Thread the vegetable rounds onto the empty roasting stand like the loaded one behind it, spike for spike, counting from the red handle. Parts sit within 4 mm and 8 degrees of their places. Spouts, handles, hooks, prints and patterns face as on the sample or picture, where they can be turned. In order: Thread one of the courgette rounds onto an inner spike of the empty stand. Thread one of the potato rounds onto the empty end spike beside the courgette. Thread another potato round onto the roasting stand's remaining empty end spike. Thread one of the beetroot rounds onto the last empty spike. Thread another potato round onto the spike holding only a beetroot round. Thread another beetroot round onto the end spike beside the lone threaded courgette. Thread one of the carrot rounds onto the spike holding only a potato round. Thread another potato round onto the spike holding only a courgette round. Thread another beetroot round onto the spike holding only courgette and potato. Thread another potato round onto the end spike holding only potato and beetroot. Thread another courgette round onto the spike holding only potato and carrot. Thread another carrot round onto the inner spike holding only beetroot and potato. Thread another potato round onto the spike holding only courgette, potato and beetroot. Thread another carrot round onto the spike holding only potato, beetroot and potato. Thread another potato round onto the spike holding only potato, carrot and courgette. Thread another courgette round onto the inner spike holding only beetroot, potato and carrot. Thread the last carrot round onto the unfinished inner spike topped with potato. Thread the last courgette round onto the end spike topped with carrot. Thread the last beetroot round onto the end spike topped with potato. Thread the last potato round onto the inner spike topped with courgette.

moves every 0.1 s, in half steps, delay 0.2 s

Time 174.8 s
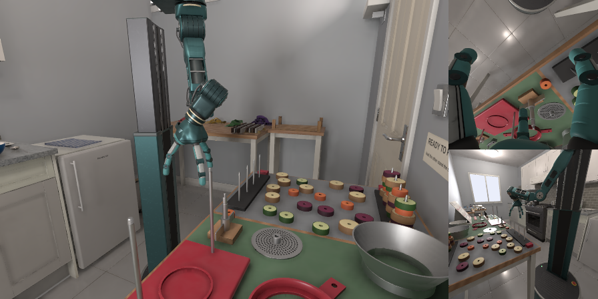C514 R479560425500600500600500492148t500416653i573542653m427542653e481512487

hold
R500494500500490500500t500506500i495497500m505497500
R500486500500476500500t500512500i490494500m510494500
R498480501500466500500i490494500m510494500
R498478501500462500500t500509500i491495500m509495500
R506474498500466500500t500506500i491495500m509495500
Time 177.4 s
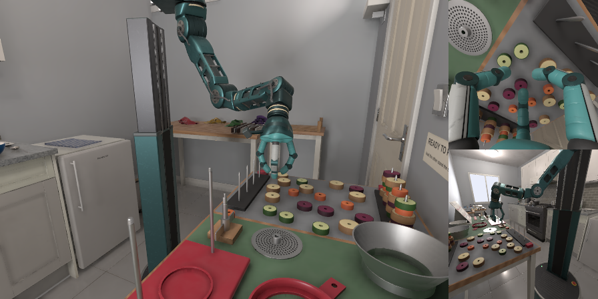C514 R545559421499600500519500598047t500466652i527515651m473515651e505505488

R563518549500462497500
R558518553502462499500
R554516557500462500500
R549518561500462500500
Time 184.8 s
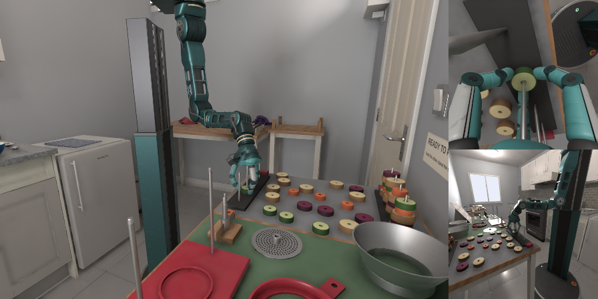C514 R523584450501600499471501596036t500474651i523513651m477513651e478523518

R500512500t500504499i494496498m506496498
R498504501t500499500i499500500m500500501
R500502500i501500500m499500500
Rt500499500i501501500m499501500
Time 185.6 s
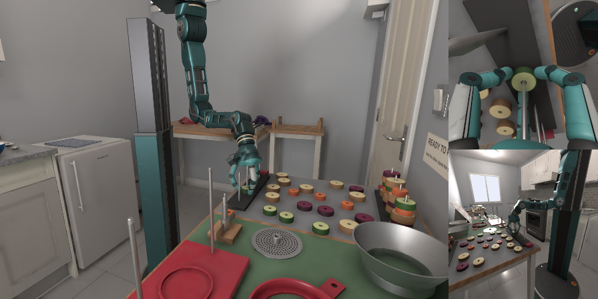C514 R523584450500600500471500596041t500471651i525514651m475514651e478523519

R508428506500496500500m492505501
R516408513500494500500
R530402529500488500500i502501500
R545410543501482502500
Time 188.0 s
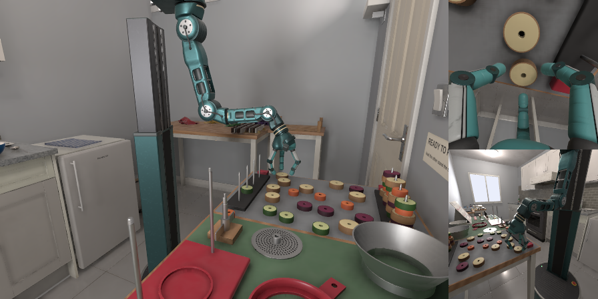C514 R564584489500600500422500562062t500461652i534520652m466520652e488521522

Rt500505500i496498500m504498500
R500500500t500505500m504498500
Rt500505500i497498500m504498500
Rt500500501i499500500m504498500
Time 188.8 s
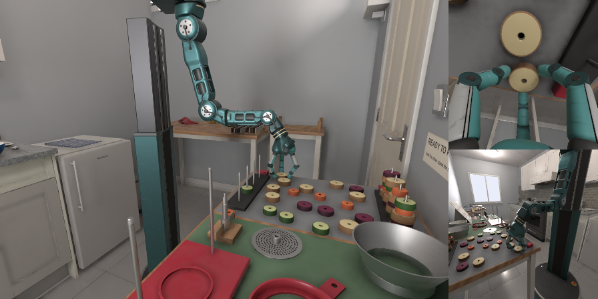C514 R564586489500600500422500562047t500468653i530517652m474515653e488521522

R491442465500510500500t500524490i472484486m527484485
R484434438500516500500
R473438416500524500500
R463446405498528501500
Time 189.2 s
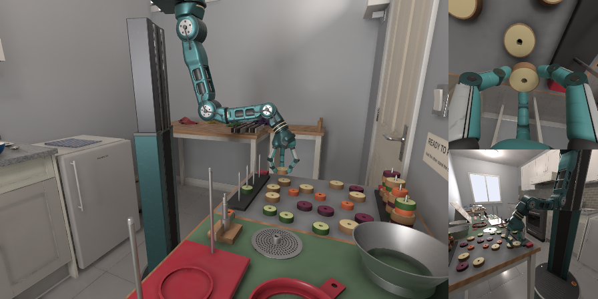C514 R562575483501600500426500567043t500471652i528516652m476514652e488521520

R455454401498530501500
R449458404500528500500
R438464409500528500500
R432466414498530501500
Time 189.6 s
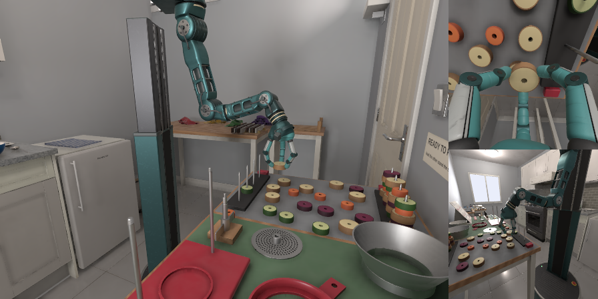C514 R554566463501600500441500581043t500471652i528516652m476514652e490520514

R425466419498532501500
R419468424498530501500
R412470431500530500500
R407472437501530502500
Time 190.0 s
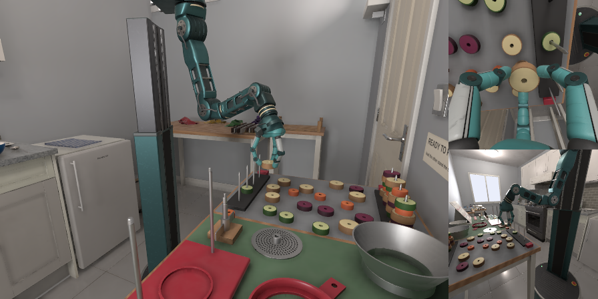C514 R538559446501600500460500592043t500471652i528516652m476514652e488520509

R409478446500528503500
R418486457498524501500
R441500474498518501500
R466510487498510501500
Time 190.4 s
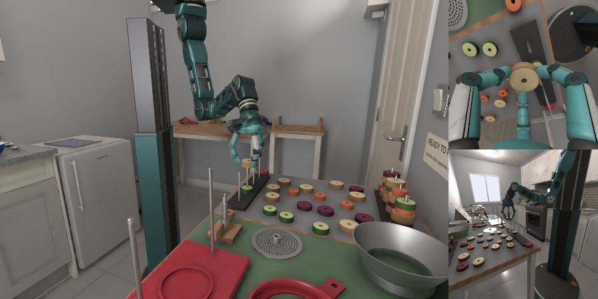C514 R520554434501600500479500598043t500471652i528516652m476514652e484519505

R486510496498504501500
hold
hold
hold
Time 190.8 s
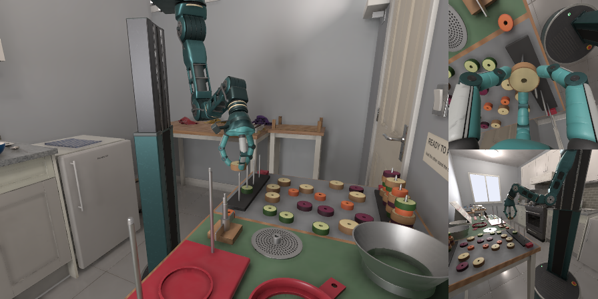C514 R515556433500600499484501599043t500471652i528516652m476514652e483520505

R502510499
R504520499
R504524499
R503522500
R500524500
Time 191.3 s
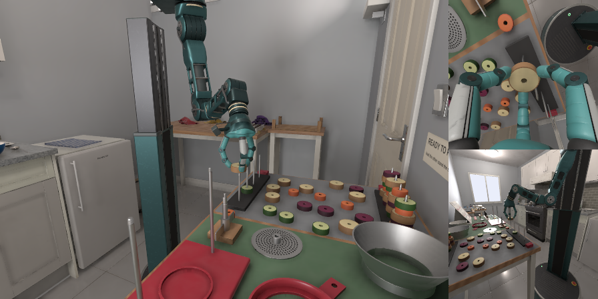C514 R516558432500600500484500599043t500471652i528516652m476514652e483520506

R500534500i472484486m525486486
R500548500503500500500
R501562502
R501572502
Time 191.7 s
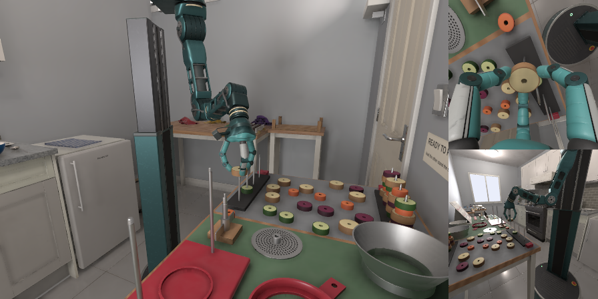C514 R516561432500600498484502599043t500471652i528516651m476514651e482520506

R500578503
R500578503
R500578503
R500574503
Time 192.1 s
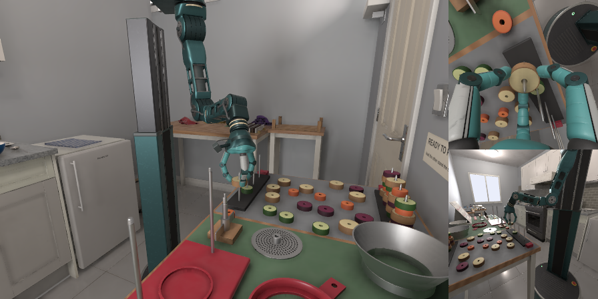C514 R516572432500600499484501599042t500471652i528516651m476514651e482520507

R500568503
R500558503
R500546503
R500532503
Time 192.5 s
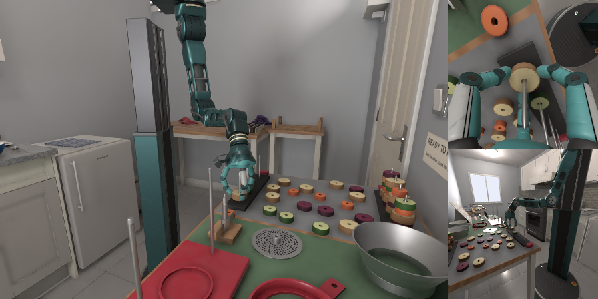C514 R516583432500600499484501599042t500471652i528516651m476514651e482520507

hold
hold
R500518503t500512496i486492495m513492495
R500504503t500499500i499500500m501500500
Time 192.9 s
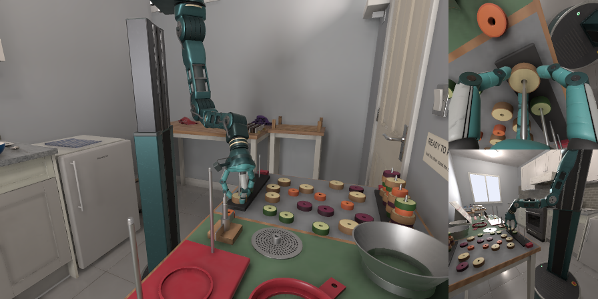C514 R516584432500600498484502599042t500471652i528516651m476514650e482520507

R498502501i501500500m499500500
Rt500499500i501500500m499501500
R498502501t500498500i501500500m499501500
R500498503t500498500i501501500m498501500
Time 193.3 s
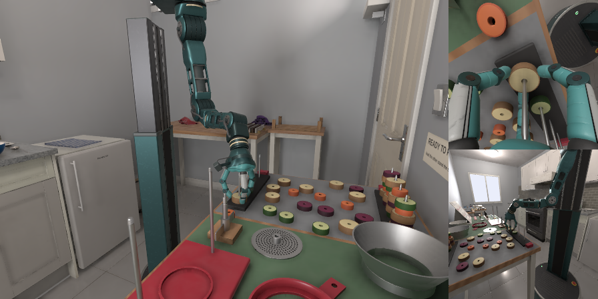C514 R516584432500600500484500599046t500469652i530517651m474515651e481520508

R498480501t500491500i507504501m492505501
R500458500t500490500
R502430499i504503501
R500408500t500497501i501500501
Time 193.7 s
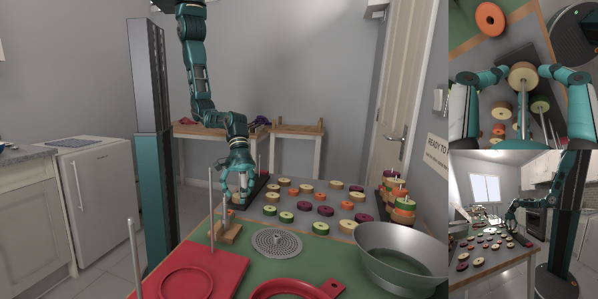C514 R516581432500600500484500599056t500464652i533519651m470517651e481520508

R500392500t500501500
R500388500m499501500
R502386499t500501500
R502388499
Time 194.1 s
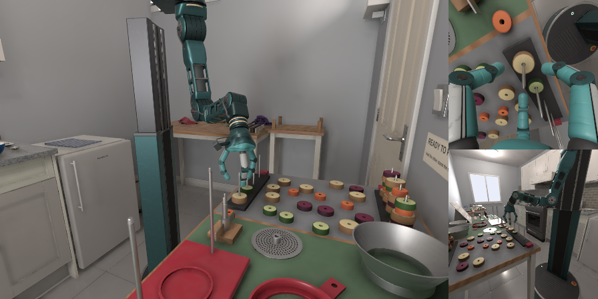C514 R516562432500600499484501599064t500459652i535520653m466520652e482520506

R502392499
R500402500
R500424500
R500450500
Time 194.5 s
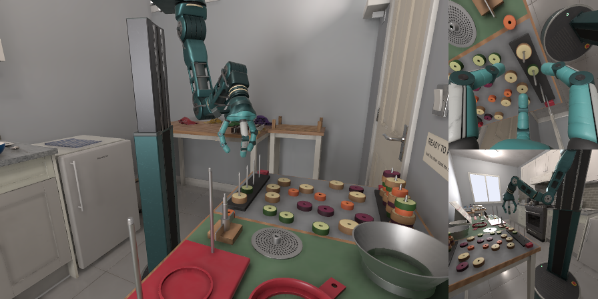C514 R516539432501600499484501599064t500459653i535520653m465520652e487516498

R500476500
hold
hold
hold
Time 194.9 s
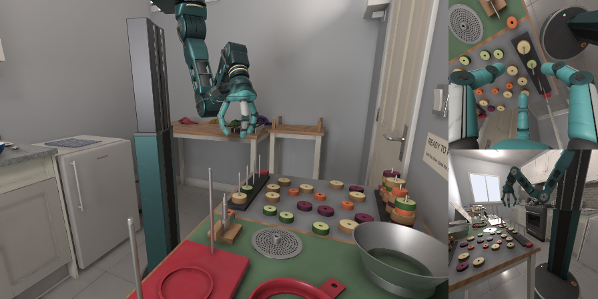C514 R516530432500600500484500599064t500459653i535520653m465520652e489515494

B500500496
B499500489
B498500479
R499500498 B496500470
R496500498 B496500462
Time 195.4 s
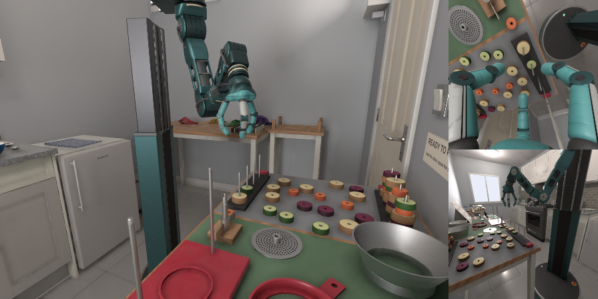C514 R514530431500600500486500599064t500459653i535520653m465520652e487515493

B495500455
B494500447
R500500500500502500500 B493500441
B493500434
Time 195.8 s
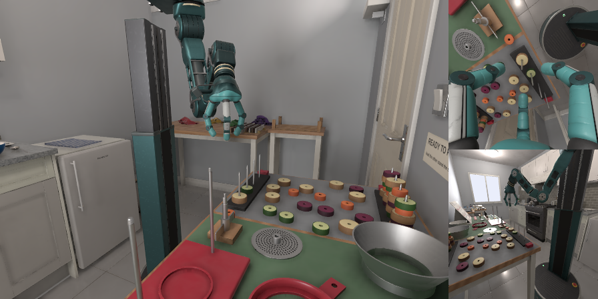C514 R500530425500600500497500600064t500459653i535520653m465520652e480515489

B493501429
B492501424
B491501421
B490501417
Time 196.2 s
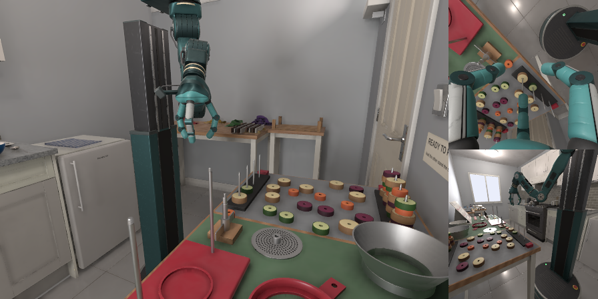C514 R477530418500600500517500599064t500459653i535520653m465520652e469515485

R498500501 B490501415
B491501413
R498500501 B491501413
B491501412
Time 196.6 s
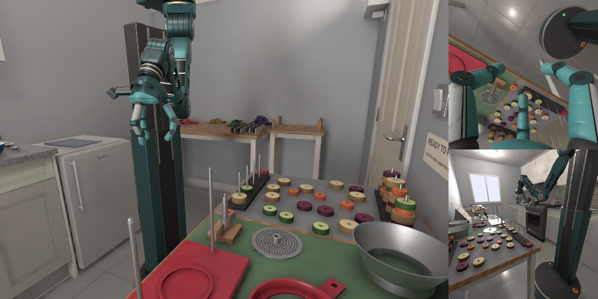C514 R445530415500600500540500592064t500459653i535520653m465520652e454515482

B490501414
B491501416
B491501419
B492501422
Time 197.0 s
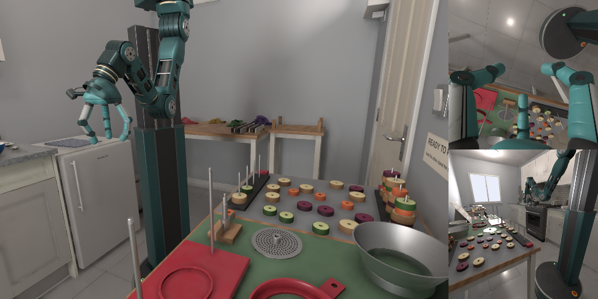C514 R410530422500600500564500577064t500459653i535520653m465520652e438515484

B492501426
B492501432
B493501438
B494501445
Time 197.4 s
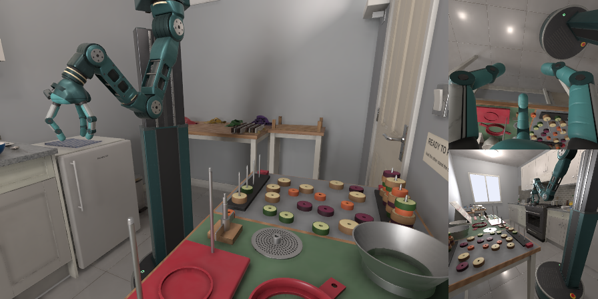C514 R387530433500600500577500564064t500459653i535520653m465520652e425515488

B495500452
R503500497 B496500459
B497500467
B497500475
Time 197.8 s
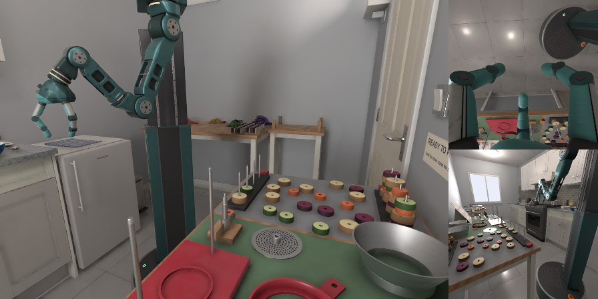C514 R370530444500600500586500551064t500459653i535520653m465520652e418515492

B498500484
R503500500500498500500 B499500492
B504500498
R502500499 B512500500
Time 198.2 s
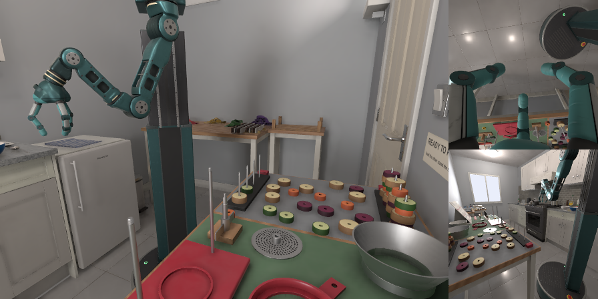C514 R364530449500600500589500545064t500459653i535520653m465520652e415515494

B524500500
B535500499
R502502490 B545500498
B552500498
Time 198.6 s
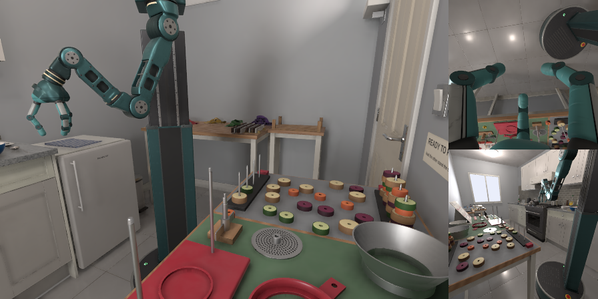C514 R366530444500600499589500546064t500459653i535520653m465520652e417515486

B559500498
B565500498
B569500498
B571500498
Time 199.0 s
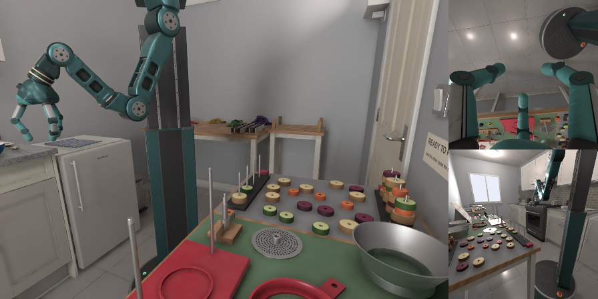C514 R371530422500600500589500546064t500459653i535520653m465520652e422515463

B571500499
B571500499
B567500499
B562500499
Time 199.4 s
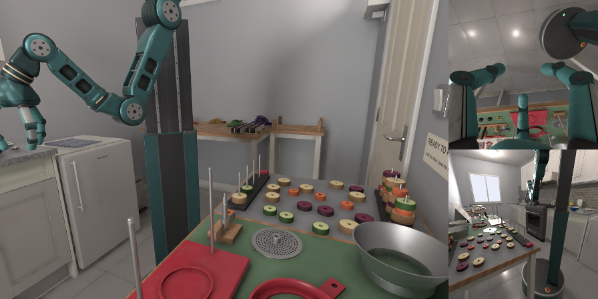C514 R377530393500600500589500546064t500459653i535520653m465520652e429515435

B556500499
B548500499
B539500499
B529500500
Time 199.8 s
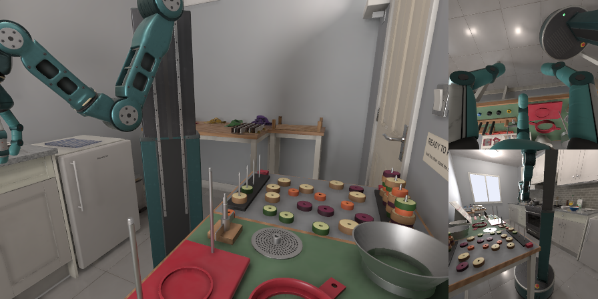C514 R383530369500600500589500545064t500459653i535520653m465520652e434515412

B519500500
hold
B502500504
B501500511
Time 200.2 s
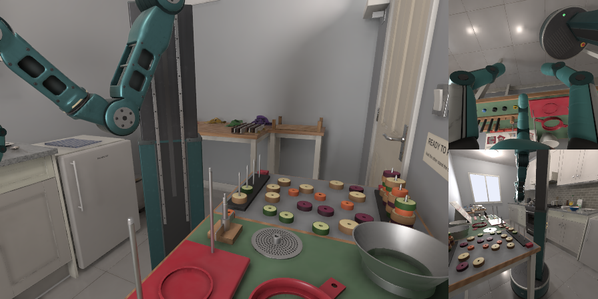C514 R385530358500600500589500545064t500459653i535520653m465520652e436515403

B502500520
B503500527
B505500534
B506500540
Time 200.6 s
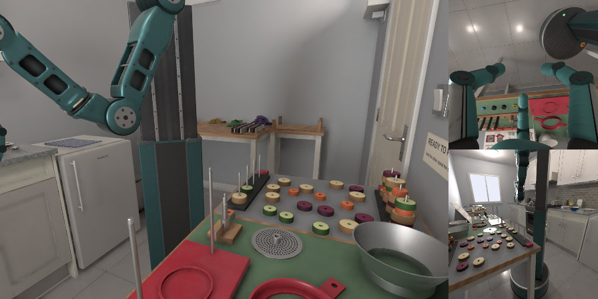C514 R388530356500600500588500548064t500459653i535520653m465520652e438515402

R502500499 B507500547
B507500553
B508500559
R503500500 B508500563
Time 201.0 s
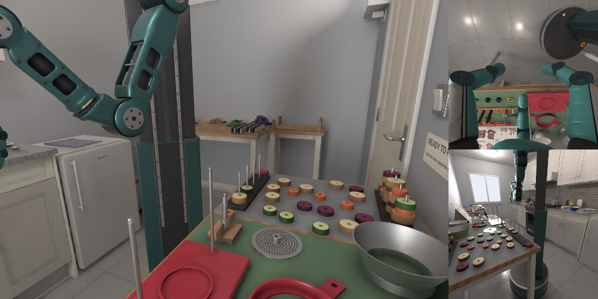C514 R401530345500600500581500558064t500459653i535520653m465520652e446515397

B510500569
R503500497 B510501574
B511501578
B511501581
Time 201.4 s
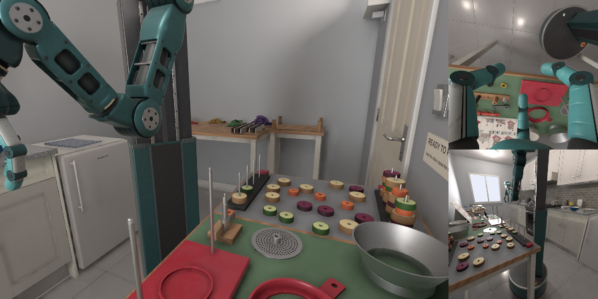C514 R423530333500600500569500572064t500459653i535520653m465520652e457515392

B512501583
B512501586
B512501588
B512501589
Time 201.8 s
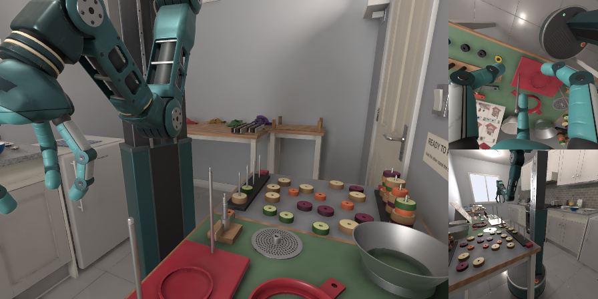C514 R453530324500600500550500587064t500459653i535520653m465520652e473515389

B512501589
B512501588
B512501588
B512501586
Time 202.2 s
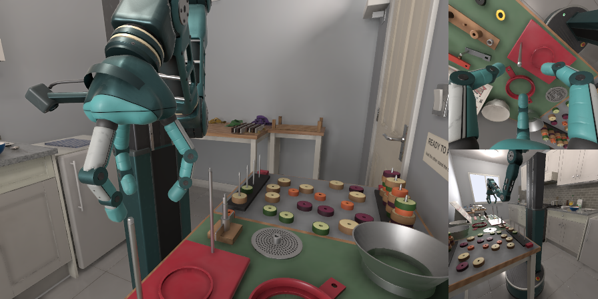C514 R491530322500600500524500597064t500459653i535520653m465520652e490515390

B512501584
B511501581
B511501577
B510501573
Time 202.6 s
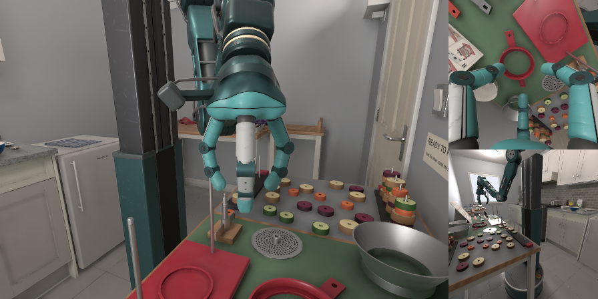C514 R519530328500600500502500600064t500459653i535520653m465520652e505515395

B509501568
B508501564
B508501558
B508501552
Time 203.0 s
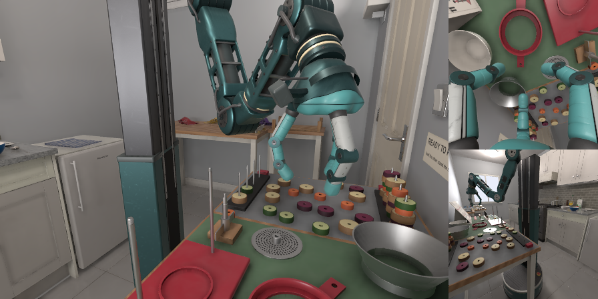C514 R544530339500600500482500598064t500459653i535520653m465520652e516515401

B506501545
R499500498 B505501538
B504501531
B504500524
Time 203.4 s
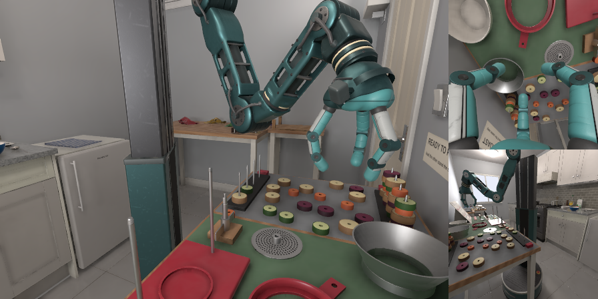C514 R560530350500600500468500595064t500459653i535520653m465520652e523515407

B502500517
R499500498 B501500510
hold
hold
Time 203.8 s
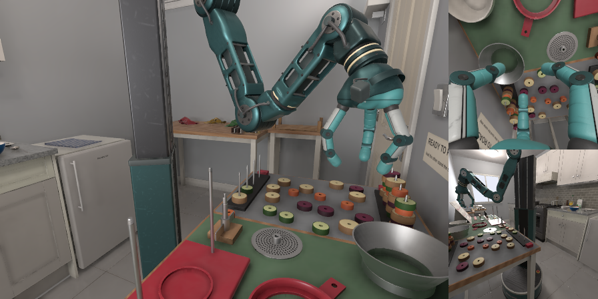C514 R566530355500600500462500592064t500459653i535520653m465520652e525515409

hold
R508496512500502500500
R518496530
R533508554500506500500
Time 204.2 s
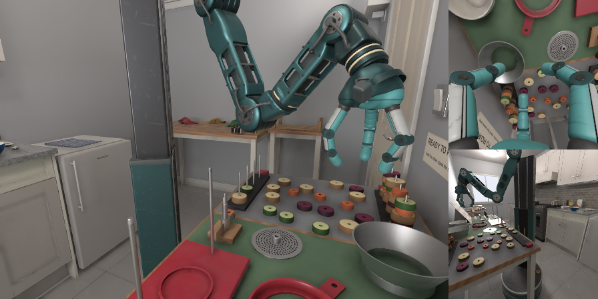C514 R566530356500600500461500592064t500459653i535520653m465520652e526515410

R544526573500508500500
R550538586500510500500
R553544589500510500500
R553548589500510500500
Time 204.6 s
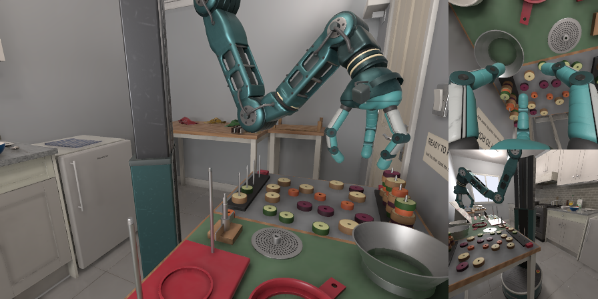C514 R575534370500600500466500594064t500459653i535520653m465520652e527517418

R553550589500510500500
R551552588500510500500
R553552586502510499500
R553554586502508499500
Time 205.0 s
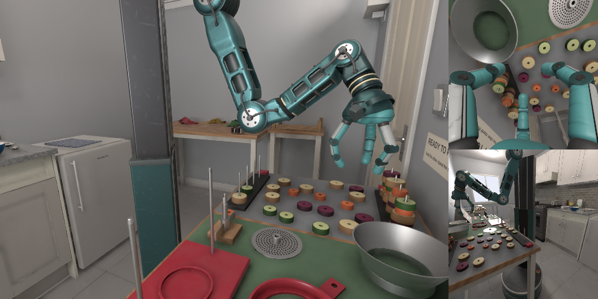C514 R584543386500600499473501596064t500459653i535520653m465520652e527518427

R553552586500508500500
R551554588500510500500
R551554588502510499500
R553554586502510499500
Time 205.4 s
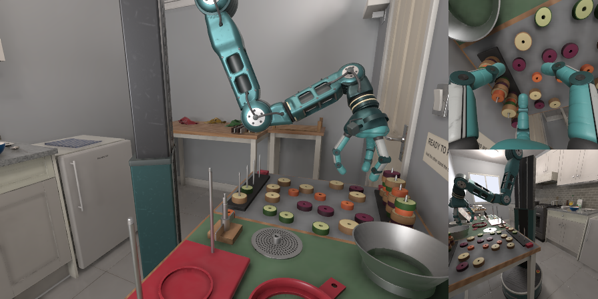C514 R595554404500600499479501598064t500459653i535520653m465520652e531518433

R552556585502510499500
R552558585502510499500
R549560582502508499500
R547560576500508500500
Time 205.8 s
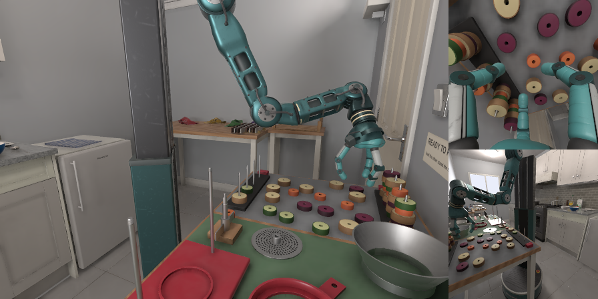C514 R606566422500600500486500599064t500459653i535520653m465520652e539514439

R539560564500508500500
R525550542
R510540521502502499500
R502522506
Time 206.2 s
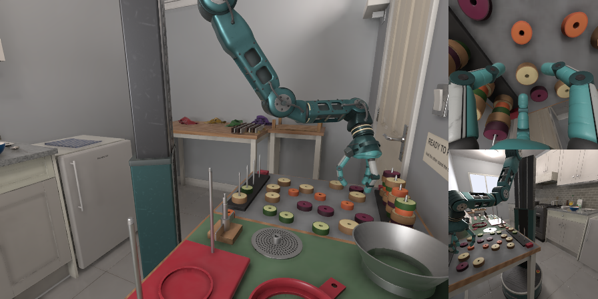C514 R615578436500600499491501600064t500459653i535520653m465520652e550507445

R498508501
hold
hold
R500514500t500505500i495497500m504498501
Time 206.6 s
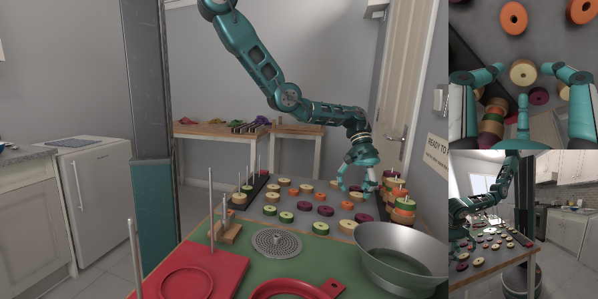C514 R616582438500600500492500600064t500459653i535520653m465520652e551506446

R500524500
R500522500t500505500
R500512500t500505500i495497500m505497500
R500506500t500505500i495497500m505497500
